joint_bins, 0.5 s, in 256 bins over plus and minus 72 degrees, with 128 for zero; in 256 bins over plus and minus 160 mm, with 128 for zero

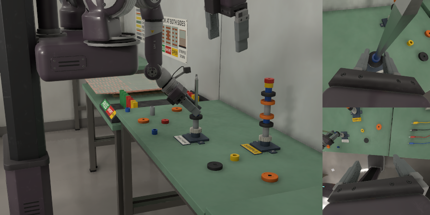R joints 29 -7 21 129 33 36 116, 324 -256 438, 23 23 -95, 17 -97 -19, 94. L joints 22 58 53 70 131 48 -2, 485 223 116, 65 -34 -68, -47 -88 -1, 40. Torso joints 881. Base. Camera -171 -1098 543, 35 90 -27, 93 -36 -1

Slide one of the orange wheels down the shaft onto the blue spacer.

128 128 128 128 128 128 128 255 136 121 133 135 124 131 122 110 128 128 128 128
